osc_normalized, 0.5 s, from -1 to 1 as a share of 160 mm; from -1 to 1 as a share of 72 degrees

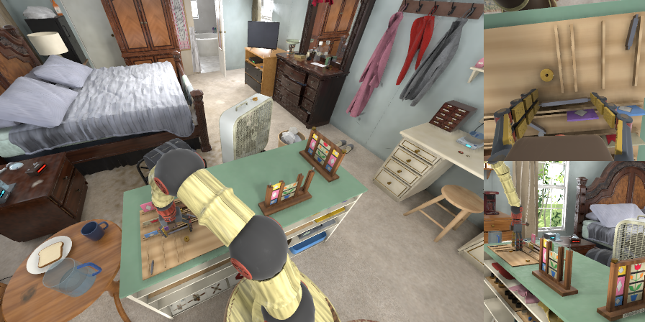R 588 122 31, 0 0 -100, 31 95 0, 109. Base. Camera 43 142 953, 56 -46 -69, -63 -78 0

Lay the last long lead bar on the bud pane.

[-0.105, -0.262, -0.001, 0.000, 0.000, 0.000, -0.52, 0.000, 0.000, 0.000]
